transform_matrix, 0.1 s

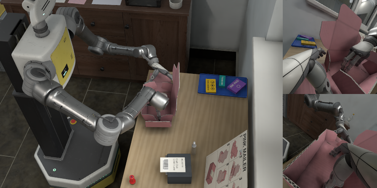R 582 13 756, -1 2 -100, -8 100 2, 104, tips 9 -10 133, 26 112 135, 7 114 134, -11 43 71. L 564 158 763, -4 -80 -60, -99 9 -6, 104, tips 6 39 115, 25 -142 112, 6 -142 112, -11 -143 108. Base. Camera 806 -1146 2259, -17 63 -76, 98 19 -6
right matrix: -0.996 -0.084 -0.007 0.582 -0.084 0.996 0.021 0.013 0.006 0.021 -1.000 0.756; gripper: 0.104; thumb: 0.009 -0.010 0.133; index: 0.026 0.112 0.135; middle: 0.007 0.114 0.134; ring: -0.011 0.043 0.071
left matrix: -0.105 -0.994 -0.037 0.564 -0.590 0.092 -0.802 0.158 0.800 -0.062 -0.596 0.763; gripper: 0.104; thumb: 0.006 0.039 0.115; index: 0.025 -0.142 0.112; middle: 0.006 -0.142 0.112; ring: -0.011 -0.143 0.108
base: 0.000 0.000 0.000

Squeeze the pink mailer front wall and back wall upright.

right matrix: -0.996 -0.084 -0.016 0.581 -0.084 0.996 -0.006 0.010 0.017 -0.004 -1.000 0.742; gripper: 0.103; middle: 0.007 0.113 0.136; ring: -0.011 0.044 0.071
left matrix: -0.101 -0.994 -0.038 0.565 -0.590 0.090 -0.803 0.152 0.801 -0.059 -0.595 0.762; thumb: 0.006 0.040 0.114; index: 0.025 -0.143 0.111; middle: 0.007 -0.142 0.112
